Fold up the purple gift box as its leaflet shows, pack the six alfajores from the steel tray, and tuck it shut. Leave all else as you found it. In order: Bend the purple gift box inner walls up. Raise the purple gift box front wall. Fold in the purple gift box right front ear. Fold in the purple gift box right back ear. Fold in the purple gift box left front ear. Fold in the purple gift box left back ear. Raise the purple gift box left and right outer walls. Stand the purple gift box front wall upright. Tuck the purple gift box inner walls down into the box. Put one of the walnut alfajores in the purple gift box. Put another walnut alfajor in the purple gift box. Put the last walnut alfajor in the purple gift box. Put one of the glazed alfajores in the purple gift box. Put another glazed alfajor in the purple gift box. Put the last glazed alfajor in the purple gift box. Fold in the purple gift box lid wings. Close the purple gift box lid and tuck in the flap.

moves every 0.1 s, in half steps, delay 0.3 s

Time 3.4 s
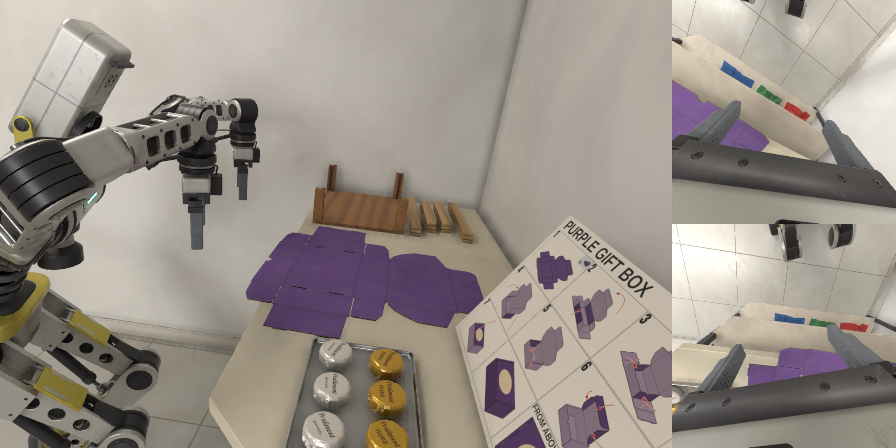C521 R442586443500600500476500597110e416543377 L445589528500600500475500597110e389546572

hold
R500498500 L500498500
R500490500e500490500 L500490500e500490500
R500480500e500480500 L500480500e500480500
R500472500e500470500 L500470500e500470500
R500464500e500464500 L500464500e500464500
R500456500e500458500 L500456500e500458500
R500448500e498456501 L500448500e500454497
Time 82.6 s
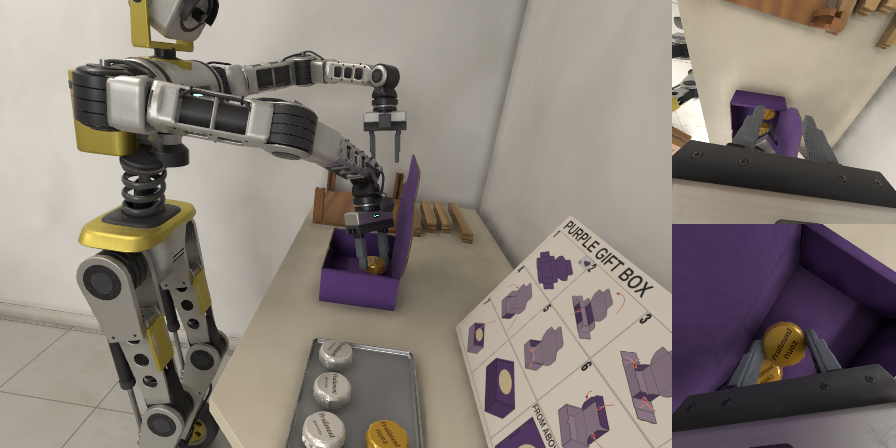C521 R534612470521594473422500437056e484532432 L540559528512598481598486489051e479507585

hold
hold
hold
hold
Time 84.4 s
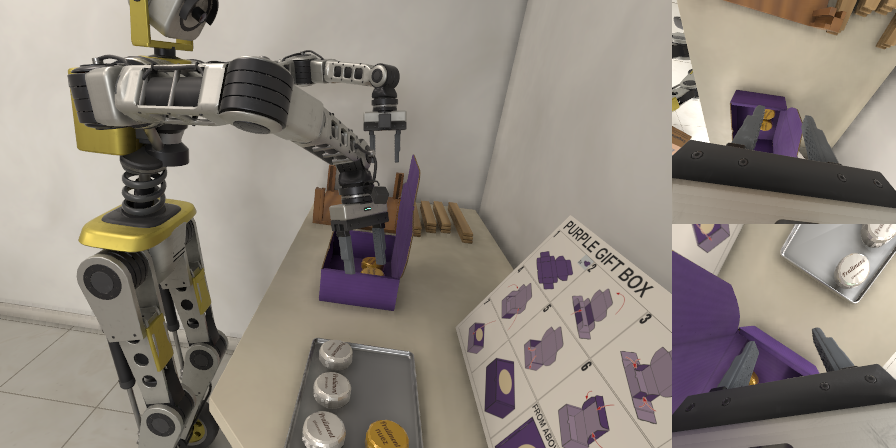C521 R524593430522594474422501437073e473513390 L540559528512597481598486489051e479507585

R510508374500504500500e454500450
R513508375500506500500
R513510375500506500500
R513510375
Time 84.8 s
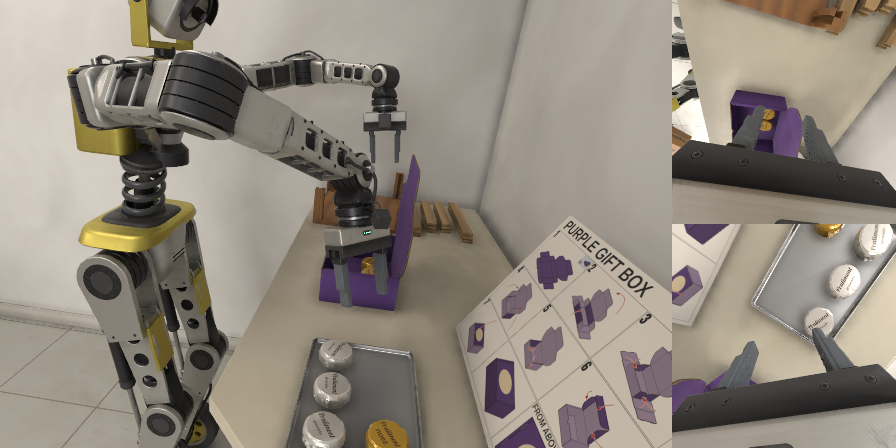C521 R523595406521594473421500439073e464513378 L540559528512597481598486489051e479507585

R514508376497504500500
R514510376497506500500e483508487
R515516383500506500500
R511536413
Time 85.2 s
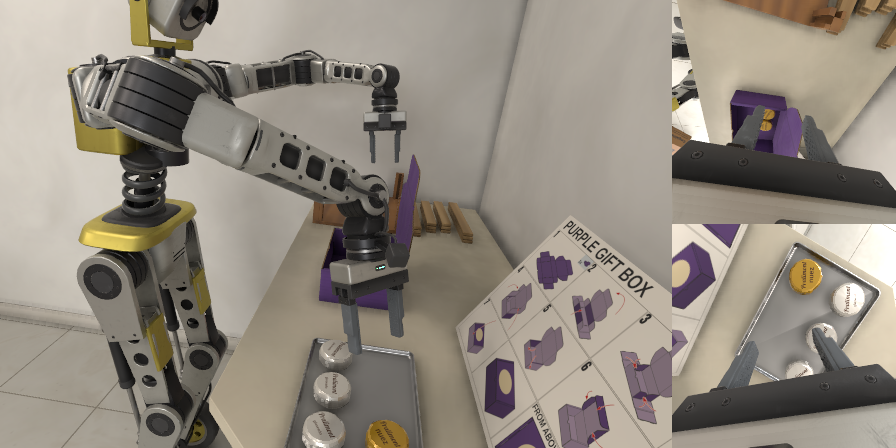C521 R527597375520594472419500442073e453517367 L540559528512597481598486489051e479507585

R504558448
R502544476
hold
hold
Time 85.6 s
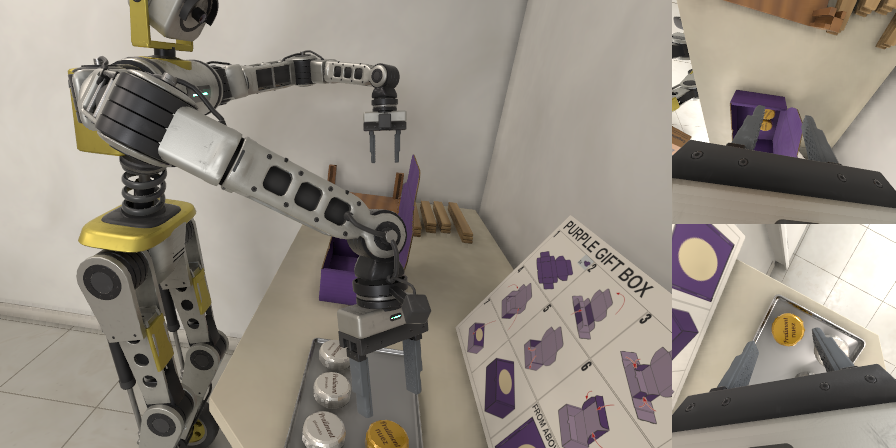C521 R529605355519594472417500444073e453522367 L540559528512597481598486489051e479507585

hold
hold
hold
R500522500
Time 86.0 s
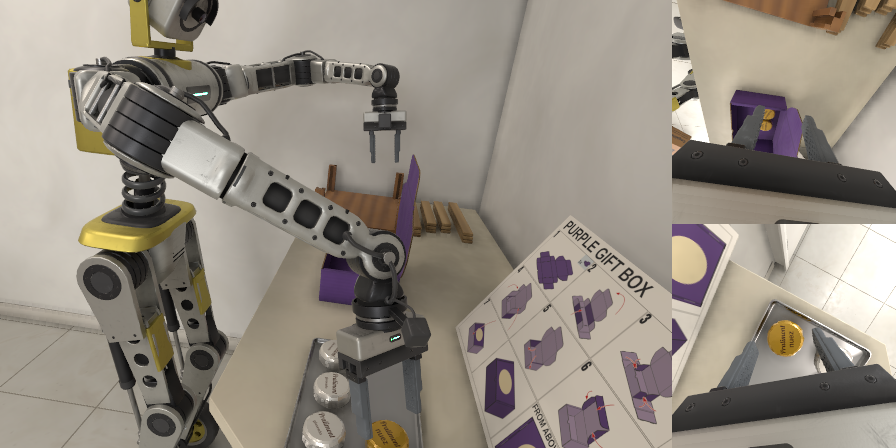C521 R529607355519594472417500444073e454523368 L540559528512597481598486489051e479507585

R499542498
R499544498
R502532499
R501518502
R500506500499502498481
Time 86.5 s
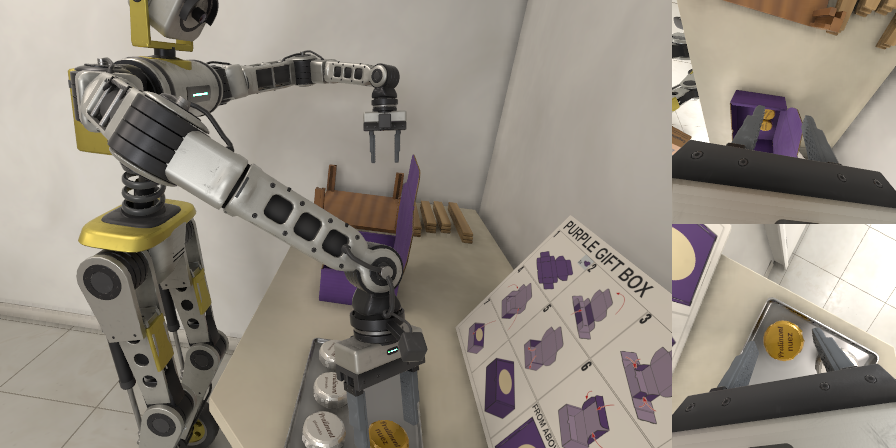C521 R529613354519594472417500444073e455526369 L540559528512598481598486489051e479507585

hold
R500498500500500500500
hold
R500492500
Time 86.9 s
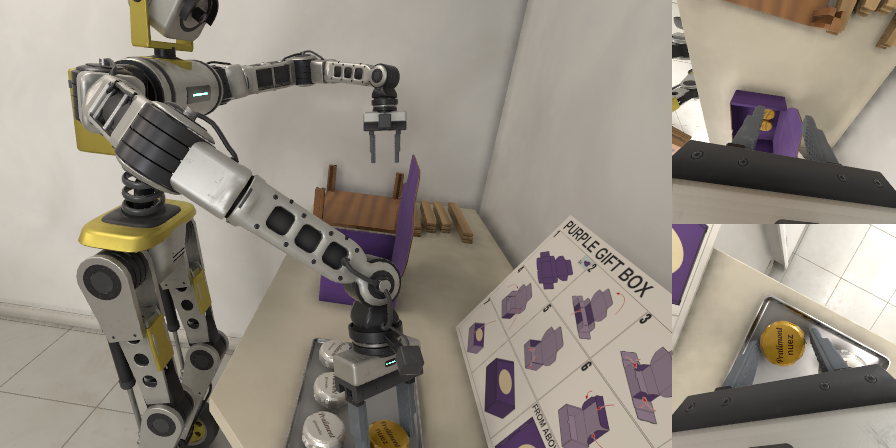C521 R529616354519594471417500445056e456528369 L540559528512598481598486489051e479507585

R500458500
R499420506e483456483
R496412532500498500500e481448487
R492426565
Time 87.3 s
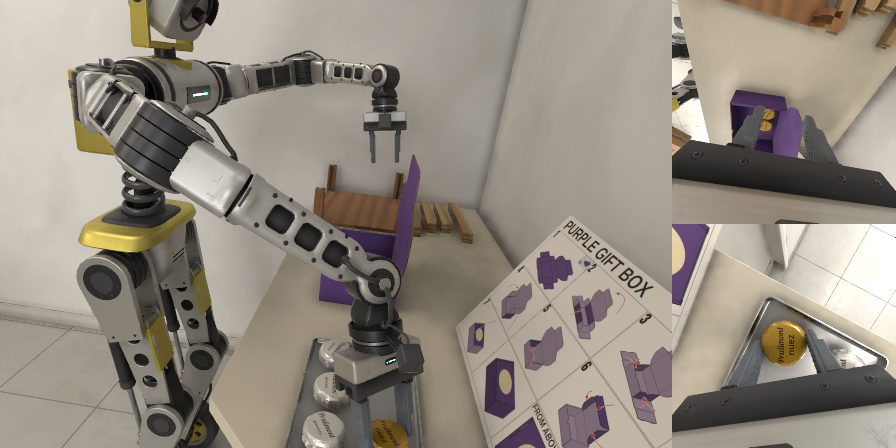C521 R529612354519594471417500445056e455526368 L540559528512598481598486489051e479507585

R489456597500496503500
R489480619500496500500
R488494627500496500500e528486522
R488494627500496500500e537482530
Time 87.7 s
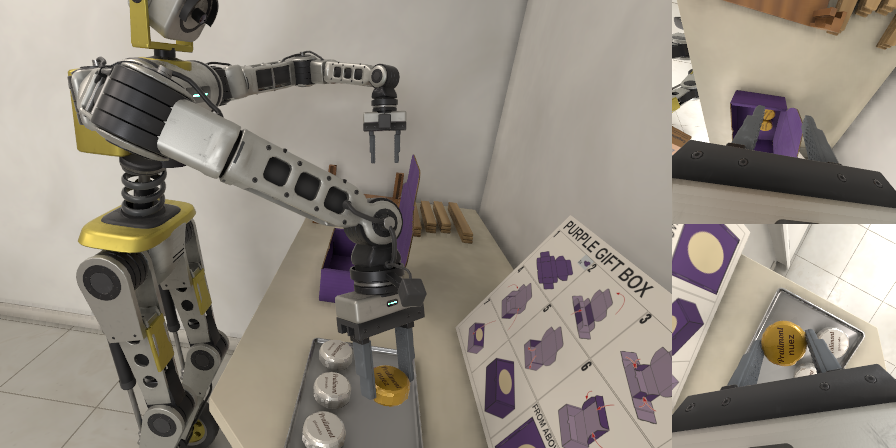C521 R528597364519594472417500444056e452518366 L540559528512598481598486489051e479507585

R485494627501494502500
R485494627
R487494625500496500500
R490494626500496500500e552494559
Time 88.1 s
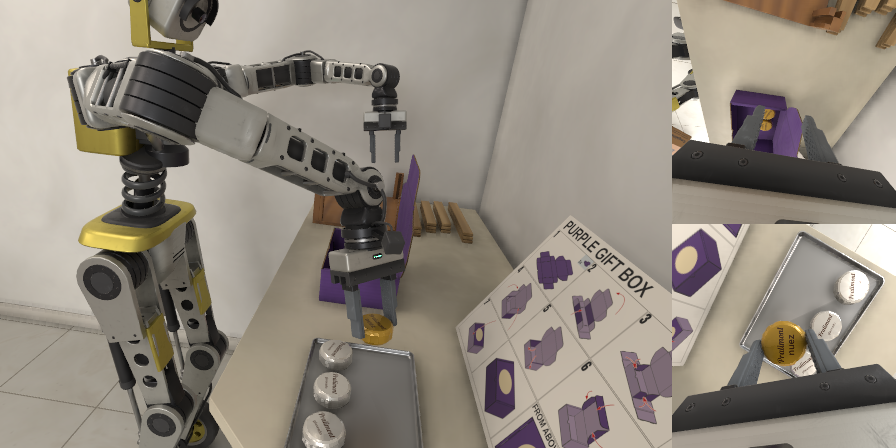C521 R525595395520594472420500440056e459514372 L540559528512598481598486489051e479507585

R500496623500496500500e556496571
R513496621e556500581
R527498616e553506590
R536498612e547510596
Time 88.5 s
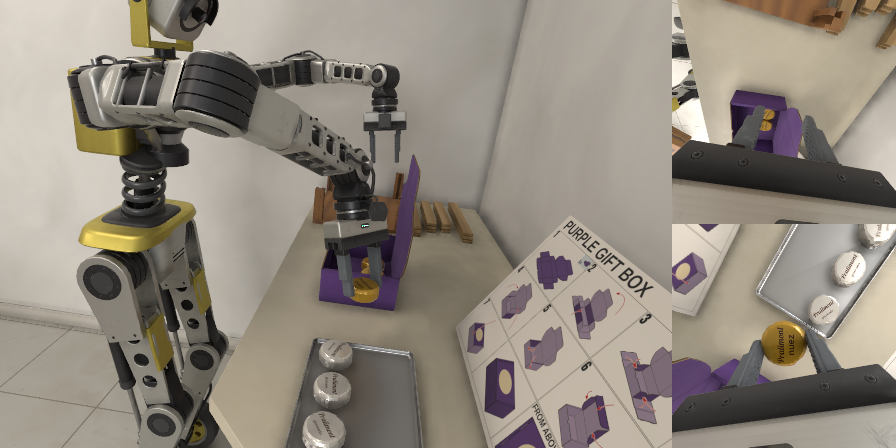C521 R523593422521594472422500438056e471513385 L540559528512598481598486489051e479507585

R538500611
R536500605
R522500565
R508500521502498499500
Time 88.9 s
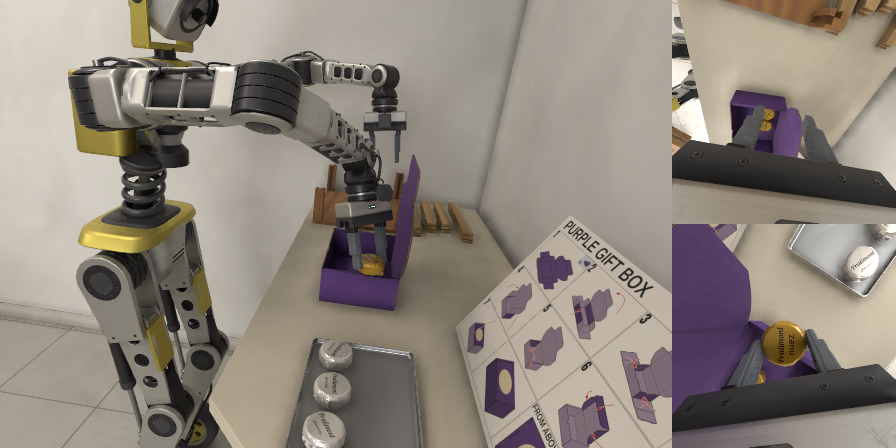C521 R530593447521594472422499438056e481515406 L540559528512598481598486489051e479507585

hold
hold
hold
hold
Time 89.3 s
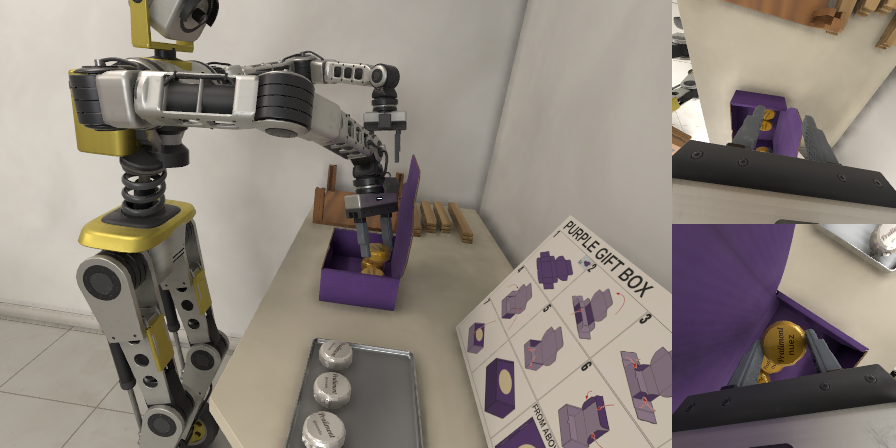C521 R533593455521594473422500437056e483517414 L540559528512598481598486489051e479507585

R500536500
R500572500
R499588498e504546519
R502580499 Le502498499
